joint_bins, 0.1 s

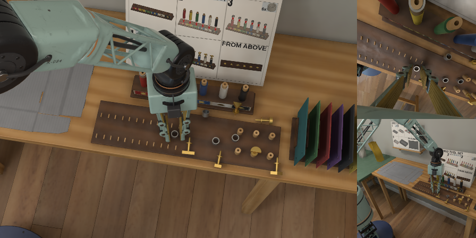R joints 37 47 98 -16 42 132, 613 -515 34, -19 -9 -98, 41 -91 0, 29. Torso joints 148. Base. Camera 216 -661 1278, 33 11 -94, 31 -95 0

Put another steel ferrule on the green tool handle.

128 128 128 128 128 128 0 128 128 128 128
